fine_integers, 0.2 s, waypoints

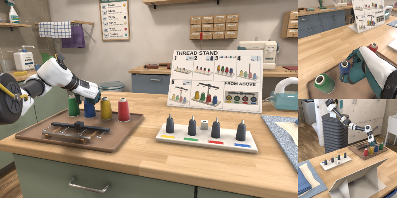R 696 -340 79, 58 8 -81, 13 -99 0, 38, tips 15 10 124, 15 83 126, 6 43 74, -10 40 66, -21 39 60. Base. Camera -147 -407 317, 94 -22 -28, -23 -97 -2
69601,-33983,7862,-29431,-1911,-9560,3789,1500,1043,12427,1517,8315,12558,636,4349,7381,-968,4030,6596,-2094,3871,5987,0,0,0

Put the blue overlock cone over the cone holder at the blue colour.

69613,-34028,7914,-29467,-1781,-9582,2755,1500,1743,12427,1518,7630,12559,636,4350,7391,-971,4037,6549,-2069,3864,5993,29,47,2
